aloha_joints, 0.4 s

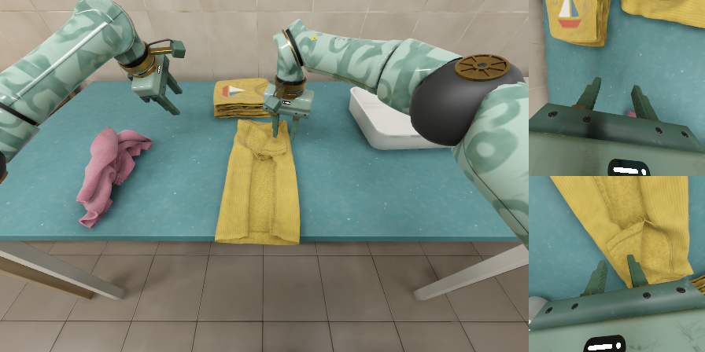R joints 115 1 -107 42 -102 99 23, 683 -54 70, 2 2 -100, 26 97 3, 36. L joints 98 33 -62 69 98 -98 -30, 742 237 135, 44 -14 -89, -90 -1 -44, 55. Torso joints 169. Base. Head 0 49. Camera 226 0 417, 66 0 -75, 0 -100 0
[1.717, 0.570, -1.084, 1.203, 1.704, -1.712, -0.530, 0.50, 2.001, 0.012, -1.874, 0.726, -1.785, 1.730, 0.405, 0.33, 0.169, 0.000, 0.000, 0.000, -0.001, 0.851]

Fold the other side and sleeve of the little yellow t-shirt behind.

[1.717, 0.570, -1.084, 1.204, 1.704, -1.712, -0.529, 0.50, 1.985, -0.012, -1.893, 0.705, -1.782, 1.745, 0.290, 0.33, 0.169, 0.000, 0.000, 0.000, -0.002, 0.851]
